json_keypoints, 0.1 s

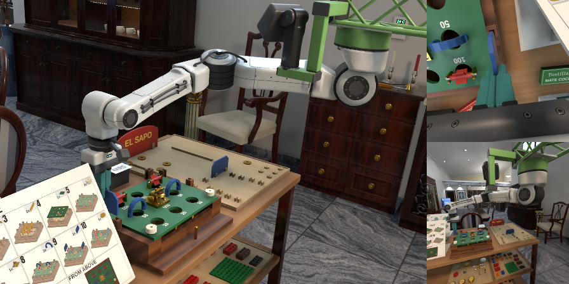R 788 485 161, 1 0 -100, 0 100 0, 5. Base. Camera -2 1268 720, 48 -80 -35, -84 -54 8
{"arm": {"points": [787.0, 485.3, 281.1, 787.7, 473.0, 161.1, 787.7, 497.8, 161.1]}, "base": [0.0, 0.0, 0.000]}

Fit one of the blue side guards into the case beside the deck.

{"arm": {"points": [787.8, 484.7, 279.9, 788.2, 474.5, 159.9, 788.2, 494.9, 159.9]}, "base": [-0.2, 0.2, 0.000]}
